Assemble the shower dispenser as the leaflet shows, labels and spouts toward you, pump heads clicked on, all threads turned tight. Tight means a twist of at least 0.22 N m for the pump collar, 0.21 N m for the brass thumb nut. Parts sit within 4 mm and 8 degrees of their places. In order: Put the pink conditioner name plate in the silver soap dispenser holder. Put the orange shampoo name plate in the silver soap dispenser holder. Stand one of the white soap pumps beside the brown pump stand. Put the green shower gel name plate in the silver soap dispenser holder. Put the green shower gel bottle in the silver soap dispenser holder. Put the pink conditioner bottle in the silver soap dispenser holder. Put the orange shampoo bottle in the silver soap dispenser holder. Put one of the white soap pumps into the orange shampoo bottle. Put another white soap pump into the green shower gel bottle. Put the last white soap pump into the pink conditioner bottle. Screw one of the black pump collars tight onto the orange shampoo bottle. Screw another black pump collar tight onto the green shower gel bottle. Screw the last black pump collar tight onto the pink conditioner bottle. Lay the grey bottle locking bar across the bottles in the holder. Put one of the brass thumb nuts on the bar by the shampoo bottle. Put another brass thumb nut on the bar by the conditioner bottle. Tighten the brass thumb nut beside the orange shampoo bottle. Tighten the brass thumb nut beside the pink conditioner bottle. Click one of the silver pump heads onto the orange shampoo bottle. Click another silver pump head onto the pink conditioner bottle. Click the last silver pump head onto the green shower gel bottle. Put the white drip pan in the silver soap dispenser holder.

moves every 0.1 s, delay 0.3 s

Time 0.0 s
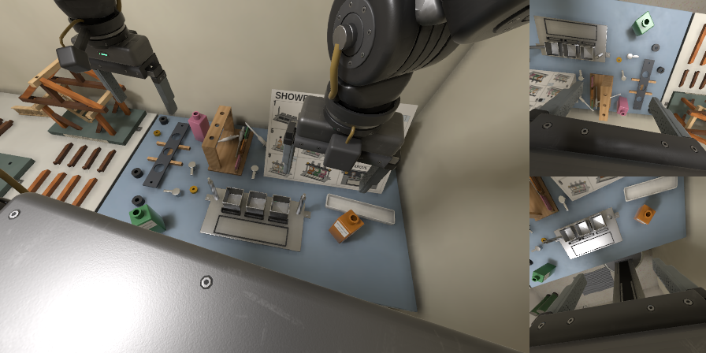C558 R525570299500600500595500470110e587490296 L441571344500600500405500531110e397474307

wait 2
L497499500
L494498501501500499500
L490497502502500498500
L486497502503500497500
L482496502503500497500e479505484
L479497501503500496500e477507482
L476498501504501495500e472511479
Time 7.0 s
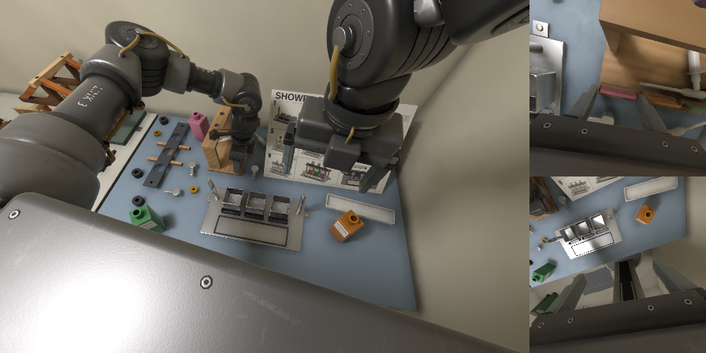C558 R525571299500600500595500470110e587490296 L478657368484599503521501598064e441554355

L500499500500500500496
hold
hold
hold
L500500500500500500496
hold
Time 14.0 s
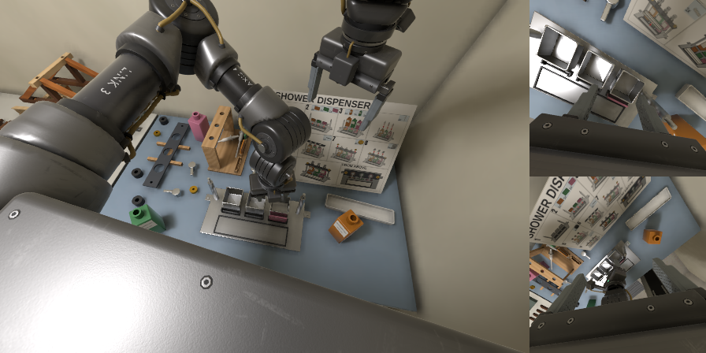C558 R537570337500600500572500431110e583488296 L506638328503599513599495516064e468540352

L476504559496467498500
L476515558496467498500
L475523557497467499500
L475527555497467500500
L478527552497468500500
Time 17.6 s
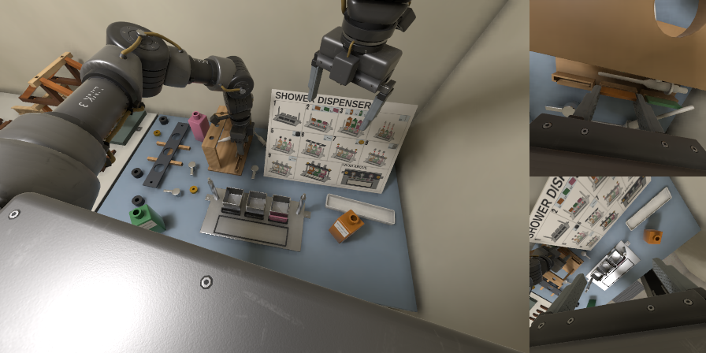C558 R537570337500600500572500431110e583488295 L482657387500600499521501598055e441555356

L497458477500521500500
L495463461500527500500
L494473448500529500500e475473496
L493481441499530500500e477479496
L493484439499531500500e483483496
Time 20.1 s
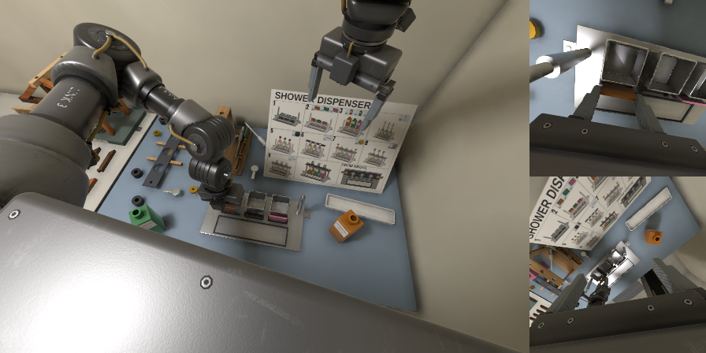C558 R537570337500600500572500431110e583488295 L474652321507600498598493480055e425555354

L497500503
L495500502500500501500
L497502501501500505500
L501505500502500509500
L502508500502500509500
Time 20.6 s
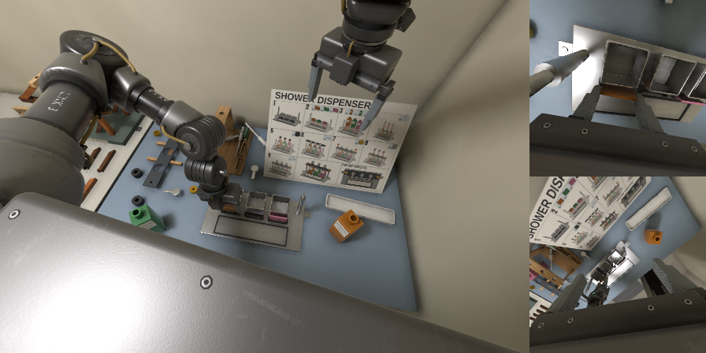C558 R537570337500600500572500431110e583488295 L473653321510599497597489480055e420557353

L501509499501499505500
L500509499
L499507499
L500504499
hold
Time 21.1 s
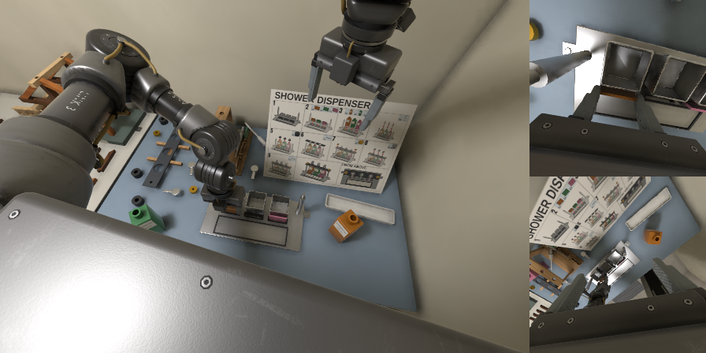C558 R537570337500600500572500431110e583488295 L473656321500600499598500480055e430558355

hold
hold
L500500500500500500510
L499500500500500500507
hold
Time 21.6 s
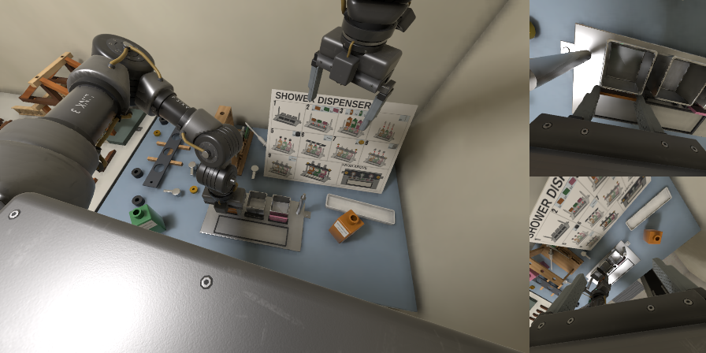C558 R537570337500600500572500431110e583488295 L474658321500600500598500480055e431559355

hold
hold
hold
hold
hold
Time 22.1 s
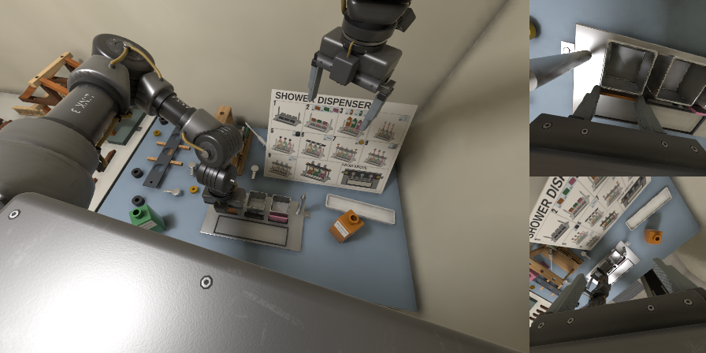C558 R537570337500600500572500431110e583488295 L473658321500600500598500480055e432559355

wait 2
L501497500
L500483500
L500466500500498500500e502469504
Re500500500 L500449500500493500500e501452503
L500439503500489500500e496442500
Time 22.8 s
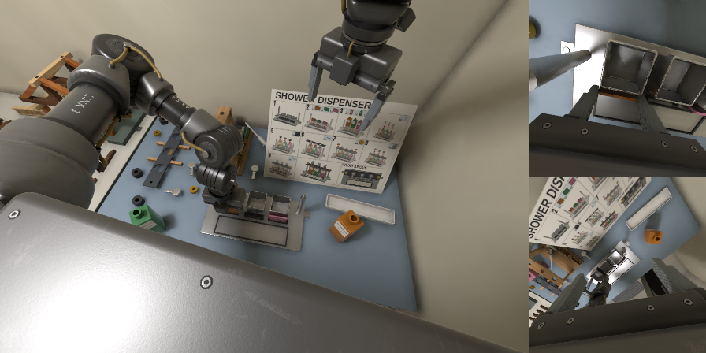C558 R537570337500600500572500431110e583488295 L474657321500600500598500480062e432559355

Re500499500 L494440517500487500500e477441494
L487447533499486500500e458449488
L482459548499485500500e449463485
L478474556499486500500e453480484
L477478562499486500500e461488485
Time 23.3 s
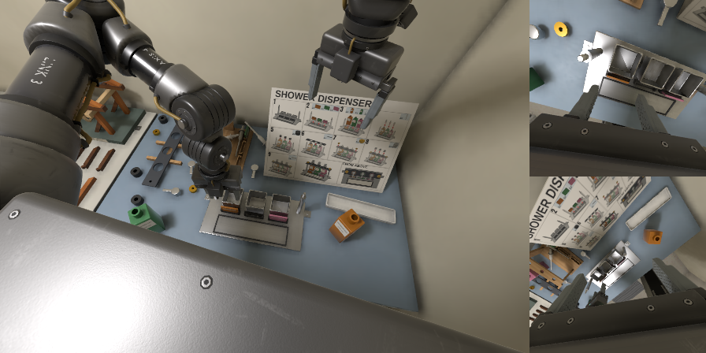C558 R537569337500600500572500431110e583487295 L472631324500600500600500493062e428534355

L479481562500486500500e473491488
L486485563500486500500e490492494
L495492563500486500500
L514503560500486500500
L531516555501486501500
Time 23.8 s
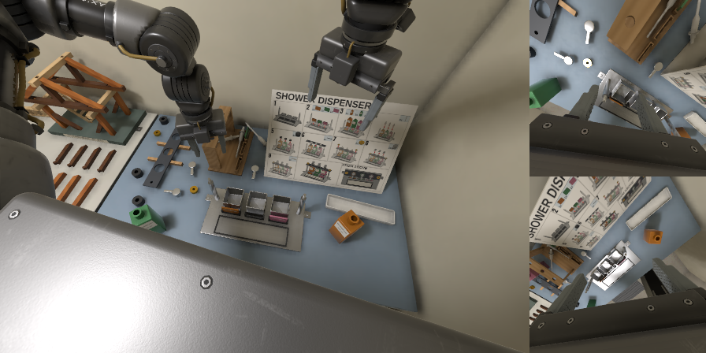C558 R537570337500600500572500431110e584488295 L463617353501600498598499519062e407524347

L543523551501486501500
L547526546501486500500
L548528543501486500500
L545532540500486500500
L539541534500486500500
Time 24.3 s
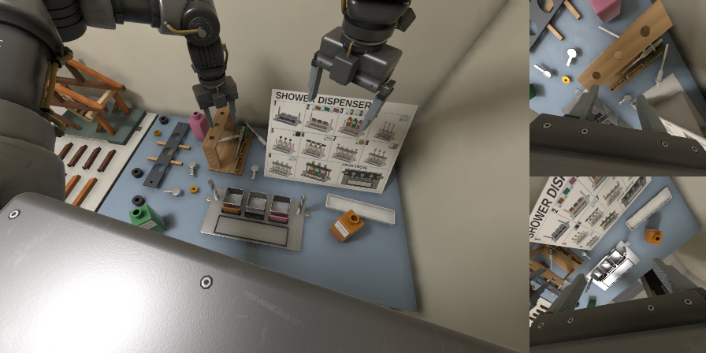C558 R537570337500600500572500431110e584488295 L471619383501600498590500544062e423527353

L530550526501486501500e567546493
L518550514501489501500e548542491
L508542505501493500500e525535492
L502526500501496500500e510522495
Le503509498
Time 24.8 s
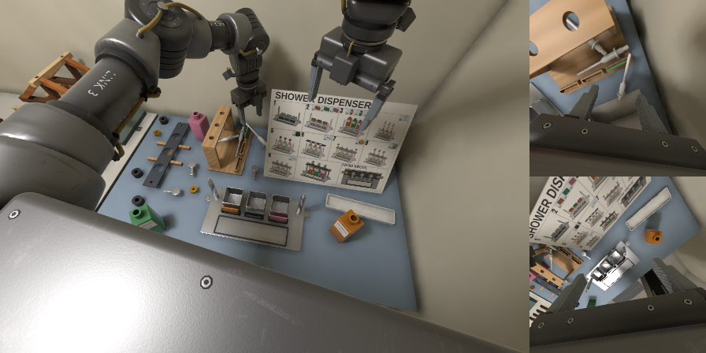C558 R537570337500600500572500431110e583488295 L491638402502600497576501565062e459546354

L501501499
L501501499
hold
hold
hold
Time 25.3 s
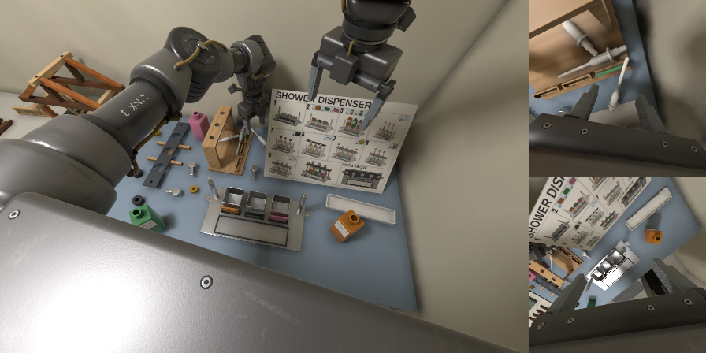C558 R537570337500600500572500431110e584488295 L494649403502600498571500570062e466556352

hold
hold
hold
L501500500500500500496
hold
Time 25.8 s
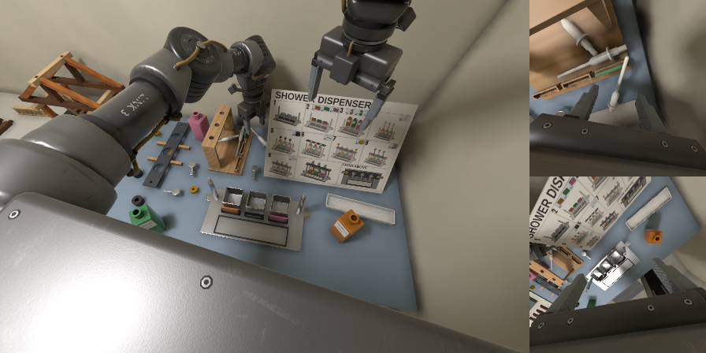C558 R537570337500600500572500431110e583488295 L494649403502600498571500570062e466556352

L500500500500500500496
hold
L500500499500500500496
hold
L500500500500500500496
hold
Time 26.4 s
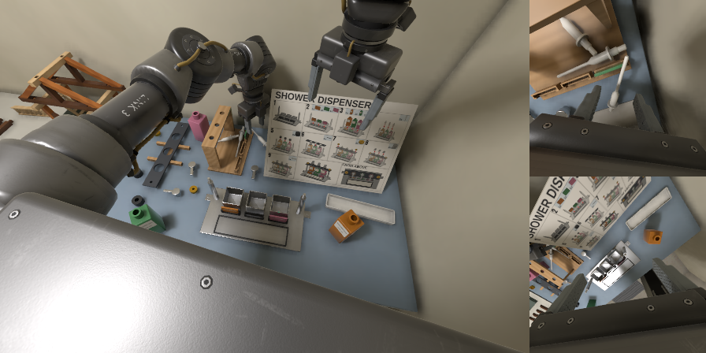C558 R537570337500600500572500431110e583488295 L494649403502600498571500570054e466556352

L500500500500500500496
hold
L500499500500500500496
hold
L500500500500500500496
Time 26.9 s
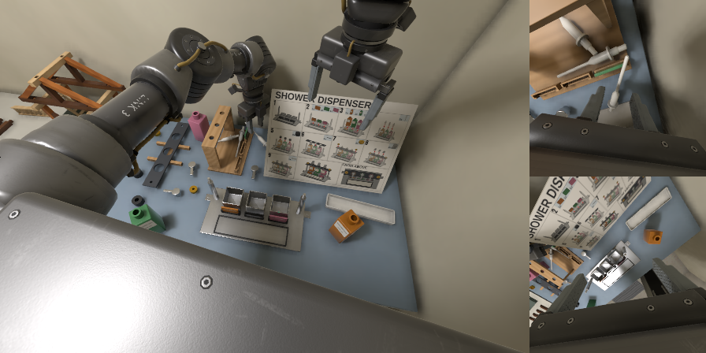C558 R537570337500600500572500431110e583488295 L494649403502600498571500570042e466556352

hold
L500500500500500500496
hold
L500500500500500500496
hold
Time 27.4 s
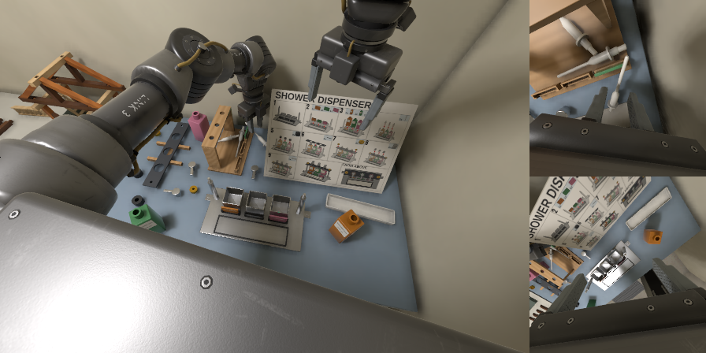C558 R537570337500600500572500431110e583488295 L494649403502600498571500570034e466556352

L500500499500500500496
hold
L500499500500500500497
hold
hold
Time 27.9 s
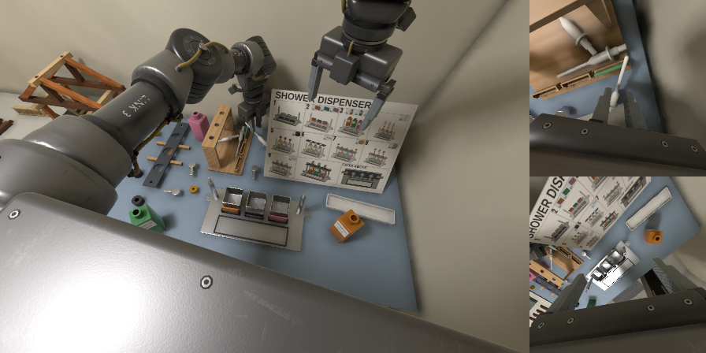C558 R537570337500600500572500431110e583488295 L494649403502600498571500570022e466556352

hold
L500506500
L499517501501499500500
L499523501
L499521500
L501512500
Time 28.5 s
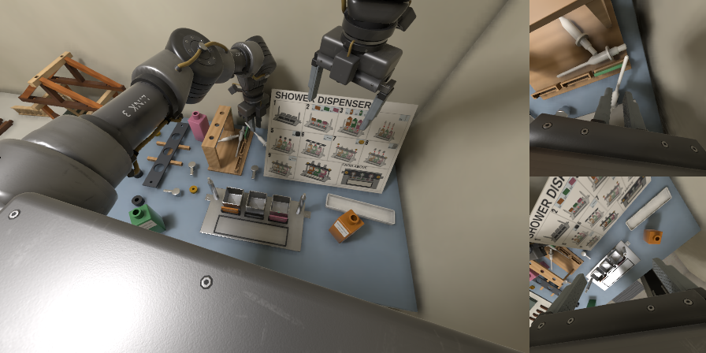C558 R537570337500600500572500431110e583488295 L494650403502600498571500570019e467557352

L500505500
hold
L500500500
hold
L500500500500500500481
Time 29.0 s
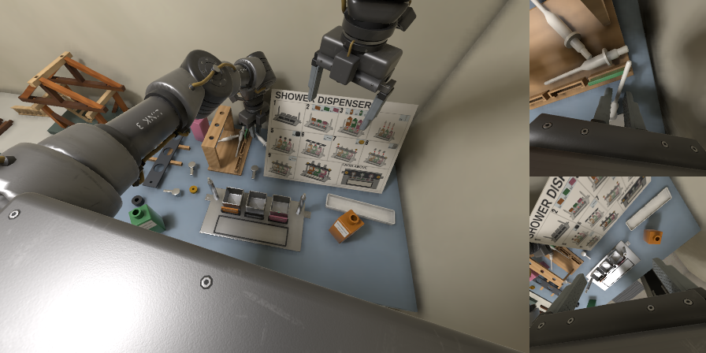C558 R537570337500600500572500431110e583488295 L494658403502600499571500571019e470564349

hold
hold
hold
hold
hold
hold
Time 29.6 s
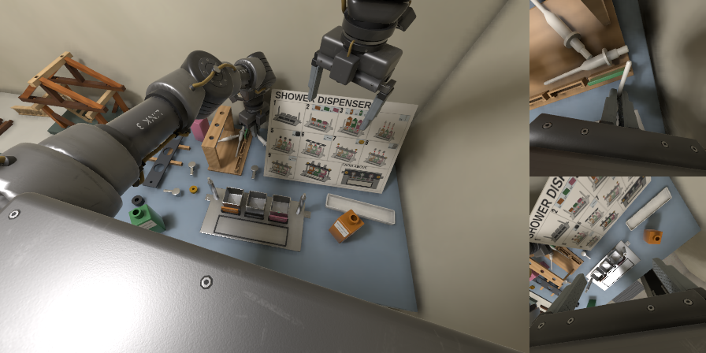C558 R537570337500600500572500431110e583488295 L494658403502600499571500571005e470564349

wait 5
L499494500
L498486499
L491476498
L483470495500501500500
L481470488500511500500
L484474478500522500500
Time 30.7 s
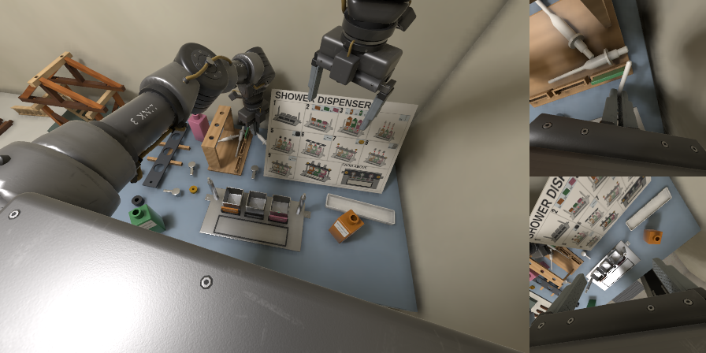C558 R537570337500600500572500431110e583488295 L493654403502600499571500571004e468561350

L489475466500531500500
L493475456499534500500
L496477447499536500500e467467498
L497481443499536501500
L495482438499530501500
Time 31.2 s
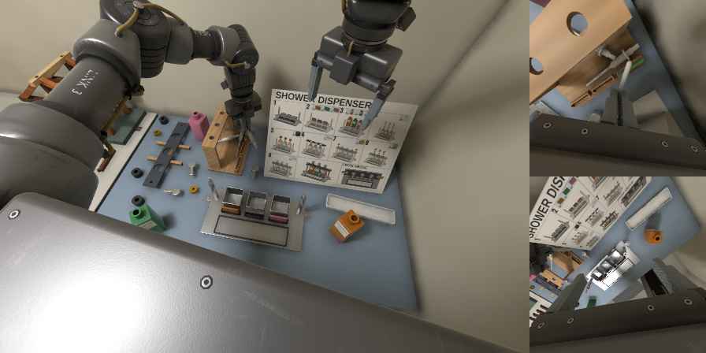C558 R537570337500600500572500431110e584488295 L485640392501600500590499544004e446544356

L493485441499523501500
L490499459499523503500
L489513481499529507500
L488524491498538510500e525504503
L487528493497545512500e525514504
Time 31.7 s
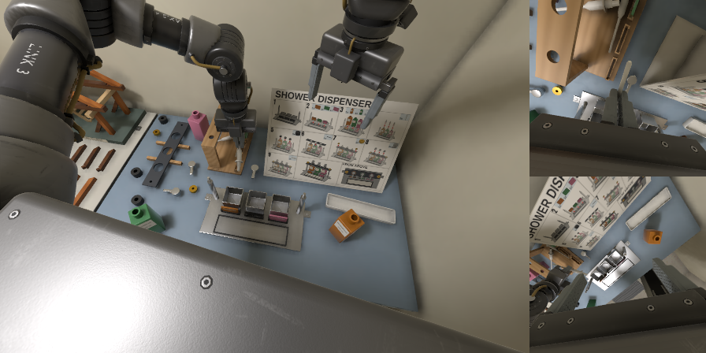C558 R537569337500600500572500431110e583487295 L482630364500600500600500491004e431530355

L486529491496549513500e523521504
L484529490494549513500e520527503
L483528491492549514500e526524501
L484529492490548515500e530523500
Re500500500 L488527493488545514500e532520498
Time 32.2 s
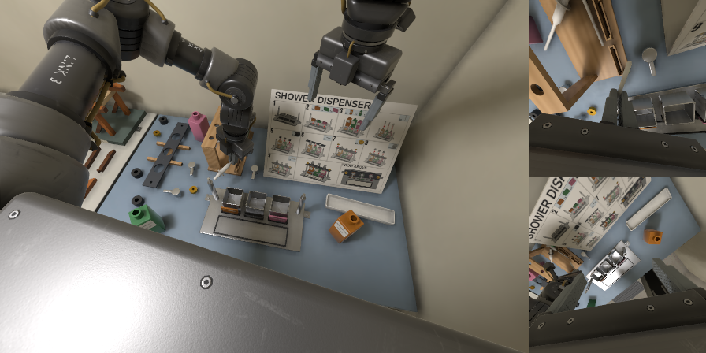C558 R537570337500600500572500431110e583488295 L475644358481598502565514426004e439536355

L490525494488540513500e529518496
L493523496491528509500e522518496
L495522498494517506500e511522497
L497517499e503521498
L499511500e498515499
